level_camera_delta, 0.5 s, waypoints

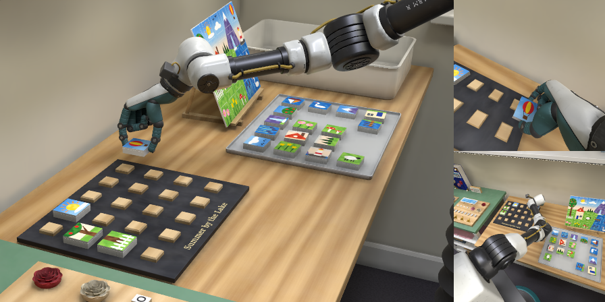R -169 618 1370, -9 96 -25, -93 0 36, 29, tips 15 16 124, 15 77 126, 6 45 64, -11 43 57, -22 42 52. Base. Camera 686, 1 42 91, 100 -3 0

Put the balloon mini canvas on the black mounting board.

R500499500500500500485t500508499i501492499m500500500r500500500l500500500 B538496499
